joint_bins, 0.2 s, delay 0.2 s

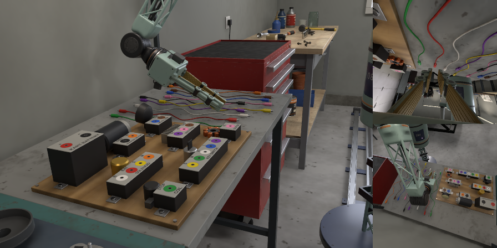R joints 12 71 74 17 90 12, 705 -35 64, -71 45 -55, -53 -85 0, 22. Torso joints 260. Base. Camera 1008 1030 397, -17 -92 -34, -98 20 -5

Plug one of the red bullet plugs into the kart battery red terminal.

127 129 135 129 121 126 32 128 128 128 128
